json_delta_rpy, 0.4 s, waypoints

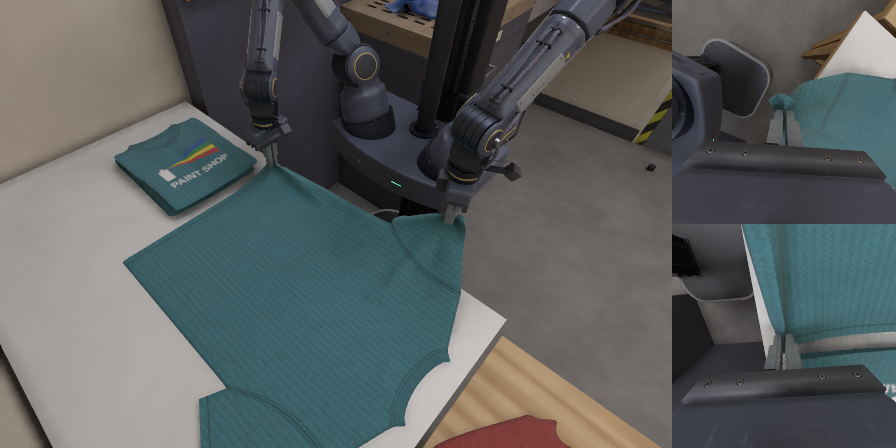R 371 -231 56, 0 0 -100, 100 1 0, 4. L 278 270 130, 0 0 -100, 90 43 0, 3. Base. Camera 867 484 756, -48 -45 -75, -69 73 0

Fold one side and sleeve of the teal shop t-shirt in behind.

{"right": {"position": {"x": -27.9, "y": 3.6, "z": 4.0}, "rotation": {"roll": 0.0, "pitch": 0.1, "yaw": 0.0}, "grip": 0.00}, "left": {"position": {"x": -22.5, "y": 3.1, "z": 10.4}, "rotation": {"roll": 0.0, "pitch": 0.1, "yaw": -1.2}, "grip": 0.00}, "base": {"forward": 0.1, "left": 0.2, "turn_left": 0.0}}
